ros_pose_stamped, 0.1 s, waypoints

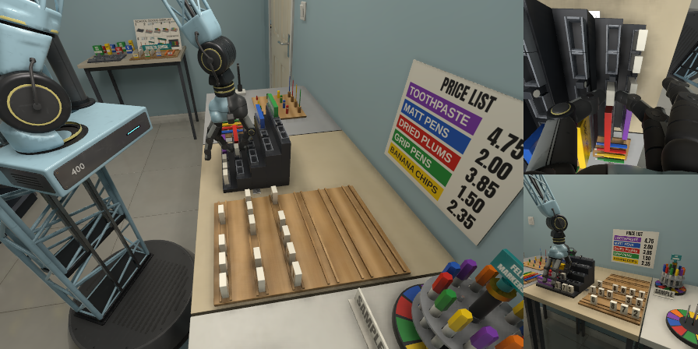R 457 259 97, 7 4 -100, -91 -40 -8, 14, tips 0 -20 176, 30 95 176, 0 17 178, -30 95 176. Base. Camera 748 -404 525, -23 76 -61, 96 27 -3
pose: {position: {x: 0.4572, y: 0.2589, z: 0.0974}, orientation: {x: -0.837, y: 0.546, z: -0.019, w: 0.034}}
gripper: {position: 0.0140}
thumb: {thumb_x: 0.0000, thumb_y: -0.0202, thumb_z: 0.1757}
index: {index_x: 0.0303, index_y: 0.0946, index_z: 0.1757}
middle: {middle_x: 0.0000, middle_y: 0.0171, middle_z: 0.1784}
ring: {ring_x: -0.0303, ring_y: 0.0952, ring_z: 0.1764}
base: {forward: 0.0000, left: 0.0000, turn_left: 0.000}

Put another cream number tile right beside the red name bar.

pose: {position: {x: 0.4572, y: 0.2591, z: 0.1072}, orientation: {x: -0.839, y: 0.543, z: -0.018, w: 0.028}}
gripper: {position: 0.0246}
thumb: {thumb_x: 0.0000, thumb_y: -0.0255, thumb_z: 0.1757}
index: {index_x: 0.0303, index_y: 0.1107, index_z: 0.1667}
middle: {middle_x: 0.0000, middle_y: 0.0225, middle_z: 0.1784}
ring: {ring_x: -0.0303, ring_y: 0.1122, ring_z: 0.1674}
base: {forward: 0.0004, left: 0.0000, turn_left: 0.000}
